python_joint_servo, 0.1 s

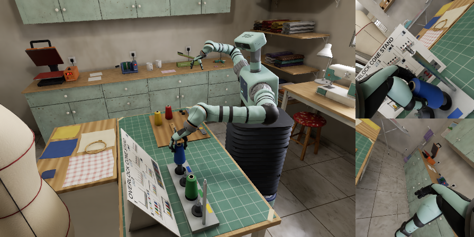R joints 140 116 -107 128 -130 103 -150, 400 -398 1142, 0 -1 -100, 91 -42 0, 81, tips 13 -10 103, 18 89 104, 3 90 105. L joints 46 96 -35 86 99 -69 48, 531 548 1024, 0 0 -100, -95 -32 0, 38, tips 13 -12 104, 20 -63 105, 5 -62 105. Torso joints 230. Base. Camera 488 1316 1607, 5 -88 -48, -100 -3 -4
right.servo_j([2.443, 2.023, -1.874, 2.238, -2.272, 1.800, -2.624])
right.gripper.move(0.081)
right.move_thumb(0.013, -0.010, 0.103)
right.move_index(0.018, 0.089, 0.104)
right.move_middle(0.003, 0.090, 0.105)
left.servo_j([0.802, 1.668, -0.602, 1.501, 1.733, -1.202, 0.839])
left.gripper.move(0.038)
left.move_thumb(0.013, -0.012, 0.104)
left.move_index(0.020, -0.063, 0.105)
left.move_middle(0.005, -0.062, 0.105)
torso.move(0.230)
base.move(0.000, 0.000, 0.000)

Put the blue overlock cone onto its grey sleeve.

right.servo_j([2.441, 2.023, -1.877, 2.239, -2.273, 1.796, -2.620])
left.servo_j([0.780, 1.657, -0.655, 1.509, 1.684, -1.117, 0.840])
left.gripper.move(0.023)
left.move_thumb(0.013, -0.025, 0.102)
left.move_index(0.019, -0.057, 0.104)
left.move_middle(0.005, -0.055, 0.103)
torso.move(0.231)
